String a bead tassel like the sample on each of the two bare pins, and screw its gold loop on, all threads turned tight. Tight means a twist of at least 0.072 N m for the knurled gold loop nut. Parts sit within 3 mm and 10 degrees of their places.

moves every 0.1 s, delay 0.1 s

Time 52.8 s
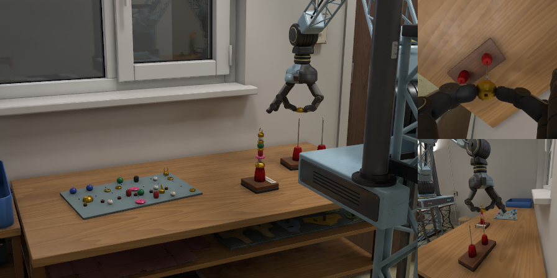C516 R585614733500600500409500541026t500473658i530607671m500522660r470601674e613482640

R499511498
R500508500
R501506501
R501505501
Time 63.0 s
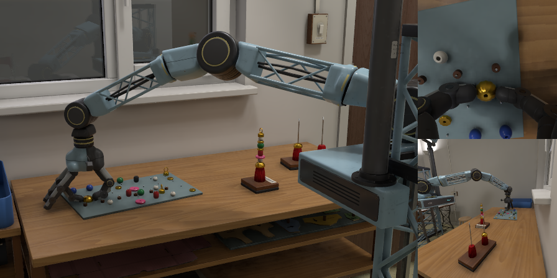C516 R406664639500600500405500469026t500472658i530618663m500522659r470618663e509550612

Ri500492505m500495499r500492505
R500498500i500492505r500492505
R500494500i500492505m500494498r500492505
R500488500t500504499i500492505r500492505
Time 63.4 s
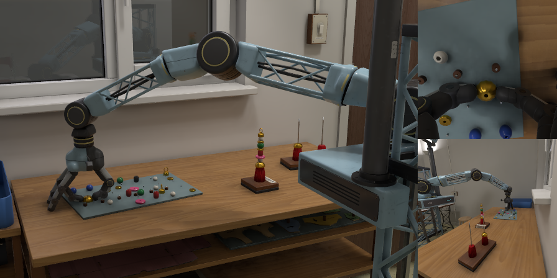C516 R406663639500600500405500469026t500473658i530608669m500522660r470608669e509550612

R501480501t500504498i500492504r500492504
R504474502500501500500
R512472506500502500500
R522474511499504500500i500496502r500496502
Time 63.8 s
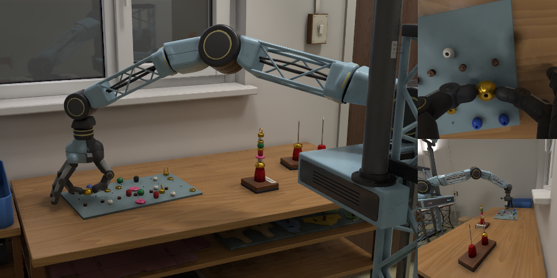C516 R407656639500600501405500470026t500473658i530598675m500522660r470598675e511544612

R534478518499505500500e525461518
R542482522500505500500e530459520
R546486523500505500500
R547488523499506499500
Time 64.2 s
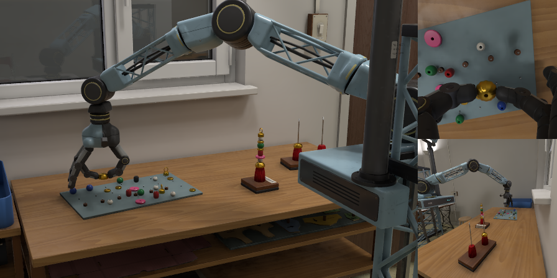C516 R420646646499600501403499476026t500473658i530595676m500522660r470595676e521527618

R547489524499506499500
R547490525500505499500
R547490525500505499500
R547490524500506499500
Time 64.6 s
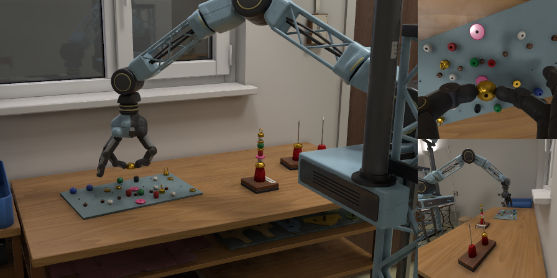C516 R441641656499600500401499484026t500473658i530594677m500522660r470594677e535512624

R547489524500506500500
R547489524499506500500
R547490525499506499500
R547491525500505499500
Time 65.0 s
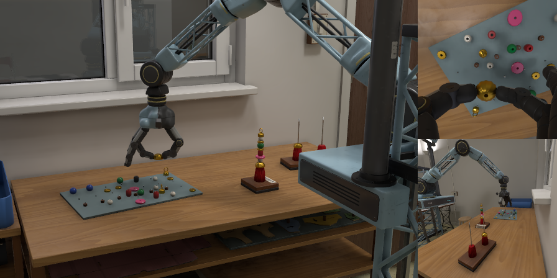C516 R462637666499600500400499493026t500473658i530594677m500522660r470594677e548501628

R547490523500505499500
R547489524500505499500
R547490524500506499500
R547491524499506500500
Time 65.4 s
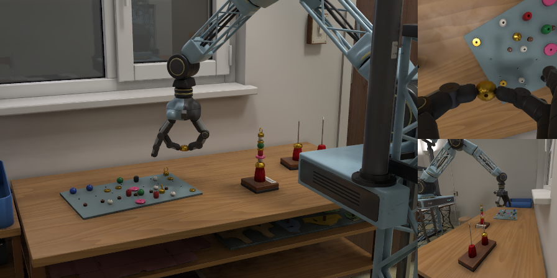C516 R483633677499600501400499501026t500473658i530594677m500522660r470594677e561493630

R547490524500505500500
R547490525500505499500
R547490524500506499500
R548490525500506500500
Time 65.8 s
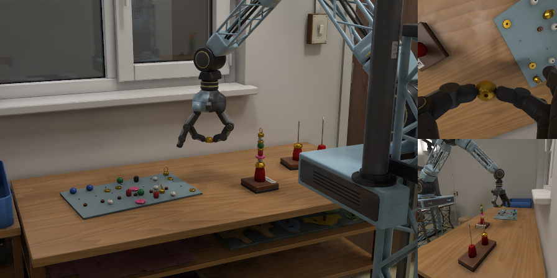C516 R504628687499600500400499509026t500473658i530594677m500522660r470594677e574486632

R548490524500505500500
R547490524499506499500
R546490524499506499500
R547490524500505499500
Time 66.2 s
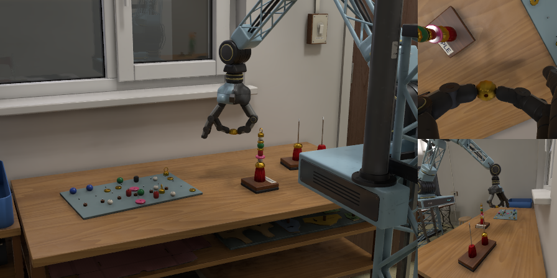C516 R525624698500600500402500518026t500473658i530594677m500522660r470594677e586482633

R547490524500505500500
R546490524500506500500
R547491525500506499500
R547490524500505499500
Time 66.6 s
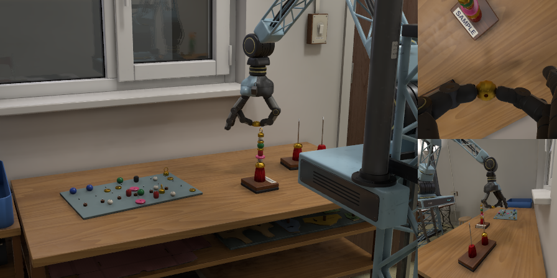C516 R545620708499600500404500527026t500473658i530594677m500522660r470594677e597479633

R547490524500506500500
R548490524500506500500
R547491524500505500500
R547490524501505499500
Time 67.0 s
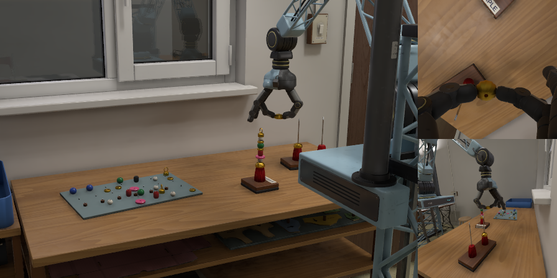C516 R566615719500600500406500535026t500473658i530594677m500522660r470594677e606479634

R548490524501506499500
R547490524500506500500
R546491525500505500500
R546493524500505500500
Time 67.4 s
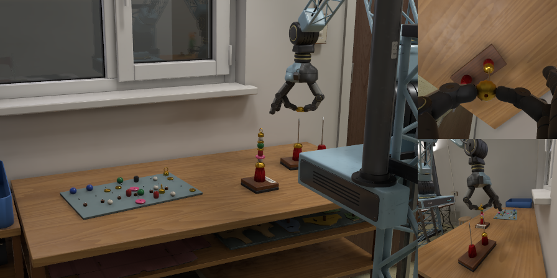C516 R587611729500600500409500542026t500473658i530594677m500522660r470594677e615479636

R542496520500505500500
R536499517500505499500
R523503512
R512507507500502500500
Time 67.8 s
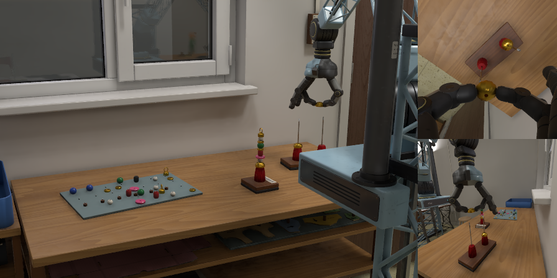C516 R606609738500600500413500549026t500473658i530594677m500522660r470594677e622482640

R505506503
R502502501
hold
hold
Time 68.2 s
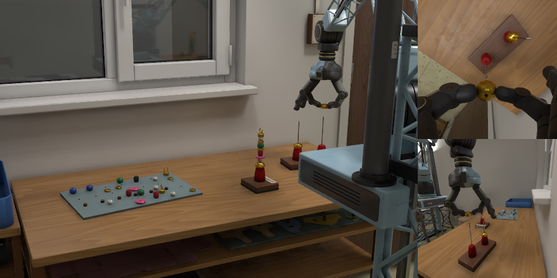C516 R609611740500600499414500551026t500473658i530594677m500522660r470594677e623484642

R499506499
R499512498
R499516497
R499515497
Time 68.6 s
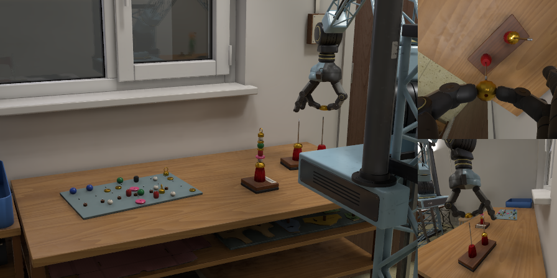C516 R609614740500600500414500551026t500473658i530594677m500522660r470594677e623485642

R499511498
R499508499
R500506501
R501505502
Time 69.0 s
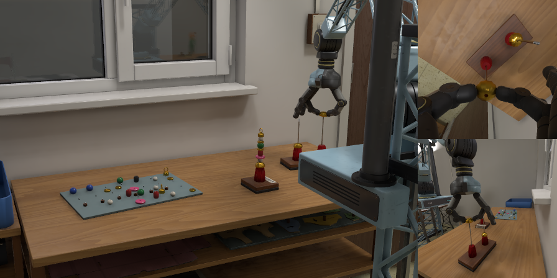C516 R608619739500600500414500551026t500473658i530594677m500522660r470594677e623486644

R501504501
R500504500
hold
hold
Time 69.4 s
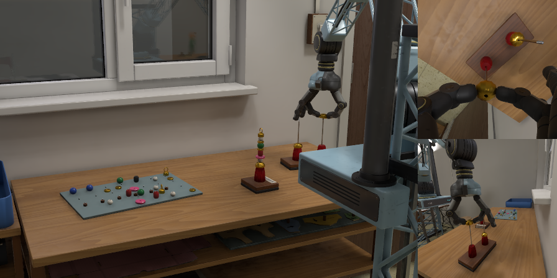C516 R609621739500600500414500551026t500473658i530594677m500522660r470594677e623487645

R500500500
hold
R500501500
R500508500
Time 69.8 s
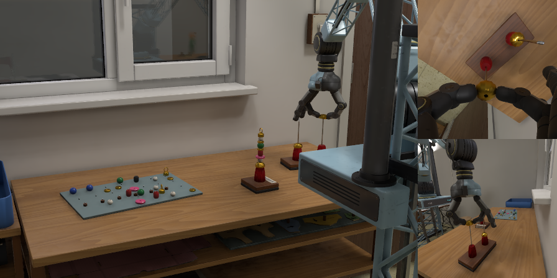C516 R608621739500600500414500551026t500473658i530594677m500522660r470594677e623487645

R500517500e504507507
R500528500
R500536500
R500538500501500500500
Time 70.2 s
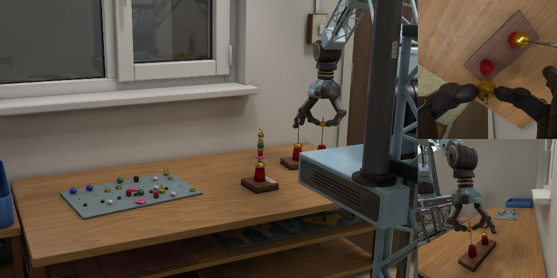C516 R609630739500600500414500551026t500473658i530594677m500522660r470594677e624490648

R500535500m500496499
R500526500t500501500m500498500
R500518500t500499500m500501500
R500509500
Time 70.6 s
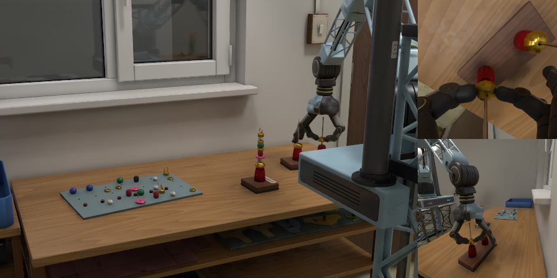C516 R608644739500600500414500551026t500473658i530594677m500522660r470594677e623497654

Rt500499500
Rt500498500m500501500
Rt500496500i500514493m500505500r500514493
Rt500497500i500517491m500506500r500517491
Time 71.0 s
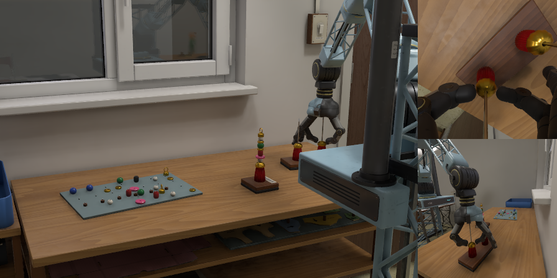C516 R608645739500600500414500551029t500471658i530595677m500523660r470595677e623498655

Ri500517490r500517490
R500498500i500514490m500502500r500514490
R500491500i500512491r500512491
R500482500i500511491r500511491
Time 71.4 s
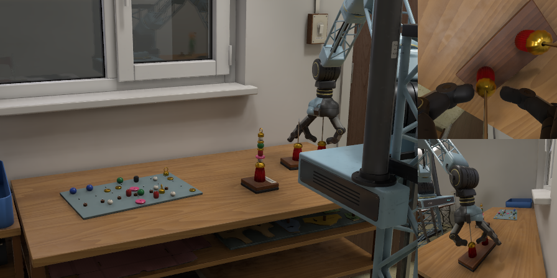C516 R608645739500600500414500551036t500469658i530615665m500529660r470615665e623498655

R500469500
R500459499t500503500m500498500
R500451500t500501500m500499500r500502498
R500449500t500503499i500498501m500496499r500499501
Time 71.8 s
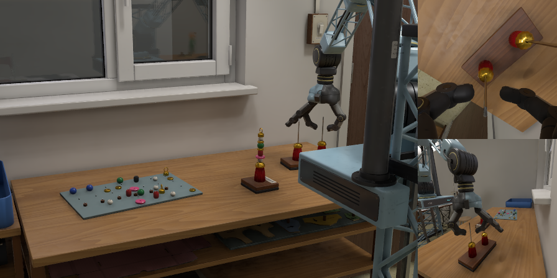C516 R608630739500600501414499551035t500470658i530624658m500528660r470624658e623492650

R497453498499502500500t500501500i500501499m500499500r500501499
R492459495499505500500
R481468488499507500500t500501500i500500501m500497499r500499501
R471476481499508500500i500501500m500499500r500501500
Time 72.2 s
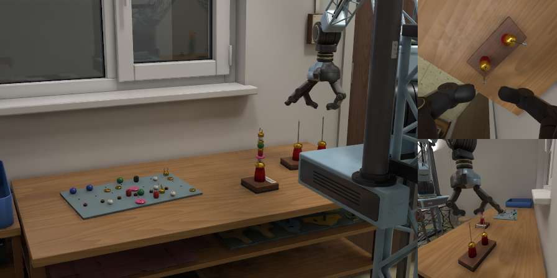C516 R606610737500600501416500555032t500471658i530625657m500526660r470624657e622483641

R462485474499509500500t500500499
R457492471500509500500t500502499i500499501m500497499r500499501
R455497470500509500500t500501500i500499500m500499500r500499500
R455499470499510500500
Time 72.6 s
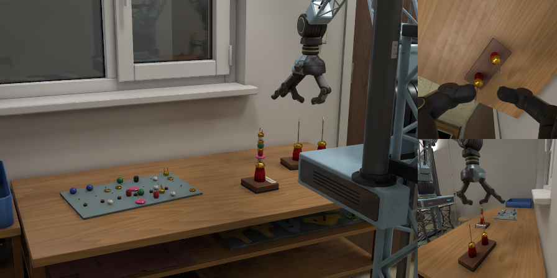C516 R589604726500600501425499566029t500472657i530624658m500524659r470624658e615476632

R455500470499510500500t500502500i500499500m500497499r500499501
R455499469500509500500t500500501i500504497m500500501r500504497
R455500469500509500500t500502500i500504496m500497500r500503497
R455500470499509500500t500501500m500502501r500504496
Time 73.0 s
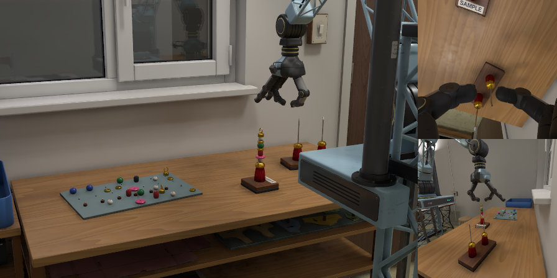C516 R569604713500600501435499576027t500473658i530619662m500522659r470622660e605471624

R455500470499509500500t500501500i500505496r500504496
R455500470500510501500i500503497r500503497
R455500469500510501500
R455500470499509500500i500505496r500503497
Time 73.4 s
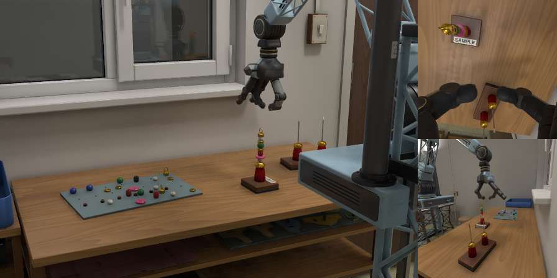C516 R549604700500600501448499585027t500473658i530619662m500524660r470620661e596469618

R455503470499509500500i500503497r500503497
R455506470500509500500r500503497
R456510470500509500500i500505496
R457512470500510501500i500503497r500506494
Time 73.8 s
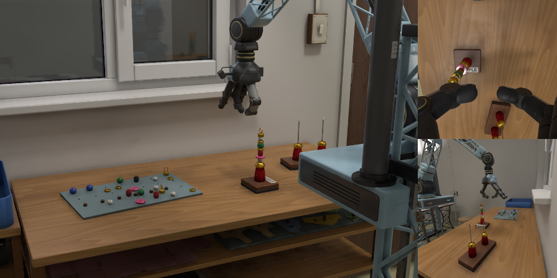C516 R529606687500600500460500592027t500474658i530618663m500524660r470618663e587469613

R458516471500510501500
R458519472500509500500i500505496
R459523473499509500500i500503497
R461525473500509501500
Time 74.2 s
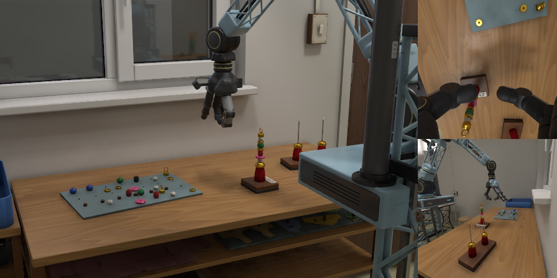C516 R510614674501600500474500597027t500474658i530619662m500524660r470619662e575472611

R463528474500510501500i500505496
R463529474500510500500i500504497
R462531475500509500500
R463531475500509501500i500505496
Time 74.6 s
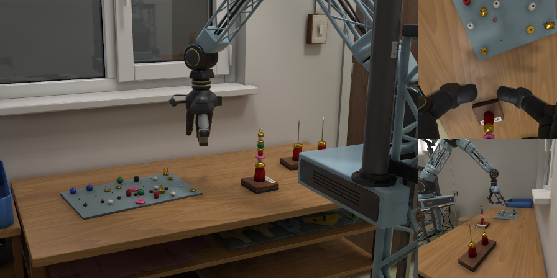C516 R493627663501600500489500599027t500474658i530620661m500524660r470619662e561478610

R465531476500509501500i500504496e469521498
R465532477500509501500e469522497
R470531479500509501500i500503497e471521496
R476529483501508501500i500503497e475520495
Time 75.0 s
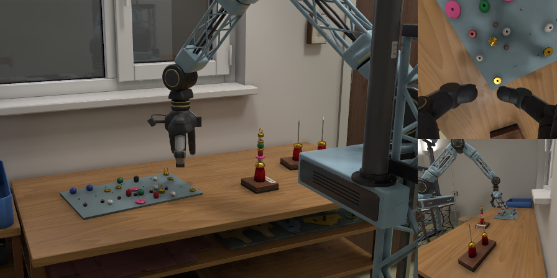C516 R477641653500600499504501600027t500474658i530621660m500524660r470619662e547488609

R486523490501505500500
R493517496500503500500
R498509499500502501500i500503497
hold
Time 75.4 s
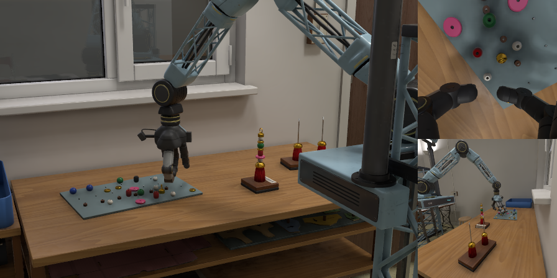C516 R472650649501600500511500599027t500474658i530620661m500524660r470619662e538496608

hold
Ri500503497
R501501501
R501507501i500503497
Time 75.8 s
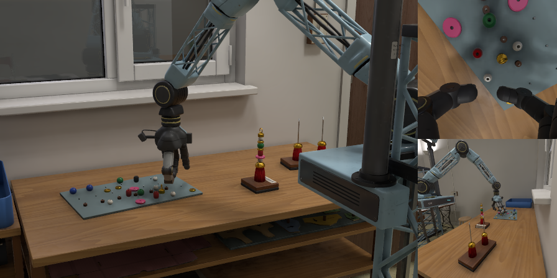C516 R472650649500600500511500599027t500474658i530619662m500524660r470619662e538496608

R501516501i500503497
R501523501i500503497
R501525501
R501520501i500505496
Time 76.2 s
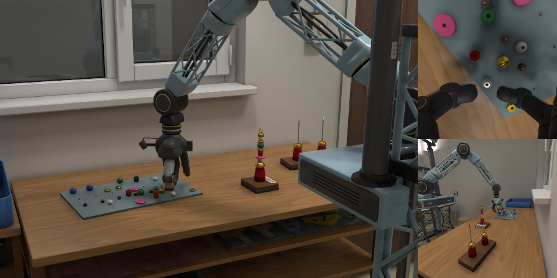C516 R472658649500600500511500599027t500474658i530616664m500524660r470619662e535499610

R501514500
R501507500
Ri500505496
R500500500i500505496
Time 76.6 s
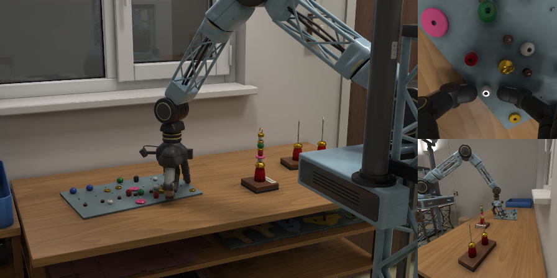C516 R472663649500600500511500599027t500474658i530620661m500524660r470619662e533503611

Rr500507494
Rt500502500m500498500r500506494
Rt500505500m500495500r500505495
Rr500502498
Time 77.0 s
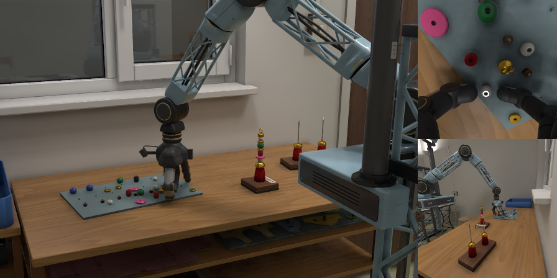C516 R472663649500600500511500599025t500474658i530623659m500523660r470623658e533503611

Rt500504500m500495500
Rt500503500m500495500
Rt500503500m500495500
Rt500503500m500495500
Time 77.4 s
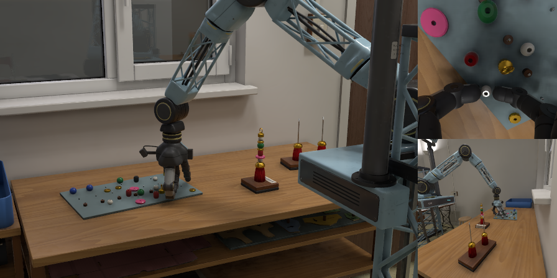C516 R472663649500600500511500599015t500479658i530623659m500517660r470625657e533503611

Rt500504500m500495500
Rt500500499m500499500
Rt500501499i500501499m500497498r500498502
Rt500502497i500497503m500494496r500493506
Rt500504498i500492506m500493496r500493506
